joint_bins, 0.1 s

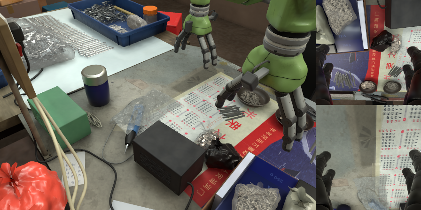R joints 8 -38 68 80 126 140 28, 390 -242 122, 0 0 -100, 0 100 0, 126, tips 18 -71 147, 18 77 145, -18 72 147, -18 -72 147. L joints -8 28 43 41 120 147 -142, 623 126 230, 0 0 -100, 0 -100 0, 126, tips 18 74 147, 18 -74 147, -18 -74 147, -18 74 147. Torso joints 703. Camera 992 261 557, -49 -57 -66, -76 65 1

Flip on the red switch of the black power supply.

128 128 128 128 128 128 128 255 128 141 131 128 131 126 128 121 129 128 135 129 128 128 128 128 128 128 128 255 128 128 128 128 128 128 128 128 128 128 128 128 128
